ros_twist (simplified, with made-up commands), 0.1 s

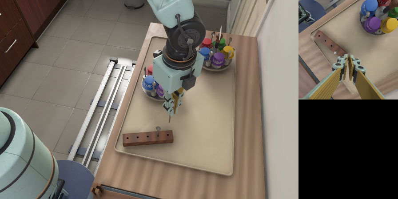R 281 -560 994, -1 0 -100, 77 -64 -1, 4. Camera -180 -590 1684, 57 13 -81, 23 -97 0

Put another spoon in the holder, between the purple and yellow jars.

twist: {linear: {x: 0.124, y: 0.007, z: 0.026}, angular: {x: 0.07, y: 0.01, z: -1.30}}
gripper: {position: 0.000}
